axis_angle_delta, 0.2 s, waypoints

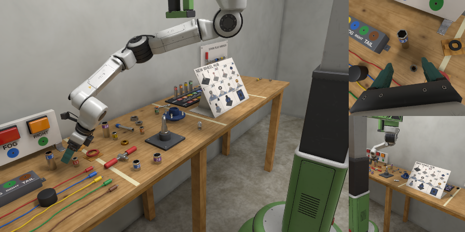R 695 577 71, 47 35 -81, 60 -80 0, 76. Base. Camera -151 941 567, 59 -71 -40, -78 -62 -5

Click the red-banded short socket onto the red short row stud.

position: 0.2 -0.2 -0.1; rotation: 0.00 0.01 -1.00 2.0; gripper: 3.6
base: 0.0 0.0 0.0
